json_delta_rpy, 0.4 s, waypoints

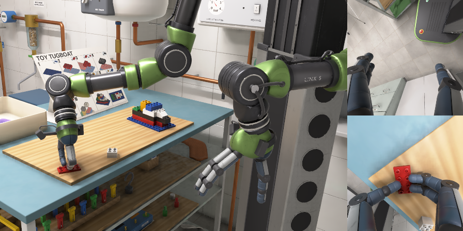R 477 -190 19, 0 0 -100, 18 -98 0, 14, tips 0 -17 129, 12 15 131, -12 15 131. L 149 222 140, 28 0 -96, -96 0 -28, 126, tips 0 75 145, 12 -74 147, -12 -74 147. Base. Camera 470 819 529, -28 -90 -32, -96 28 5

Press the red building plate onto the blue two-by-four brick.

{"right": {"position": {"x": -18.0, "y": -21.5, "z": 35.4}, "rotation": {"roll": 0.0, "pitch": 0.1, "yaw": -7.3}, "grip": 0.00, "thumb": {"thumb_x": 0.0, "thumb_y": 10.0, "thumb_z": -5.4}, "index": {"index_x": 0.0, "index_y": -6.9, "index_z": -3.5}, "middle": {"middle_x": 0.0, "middle_y": -7.9, "middle_z": -3.9}}, "left": {"position": {"x": 0.4, "y": -0.2, "z": 0.1}}, "base": {"forward": 0.0, "left": -0.1, "turn_left": 0.0}}
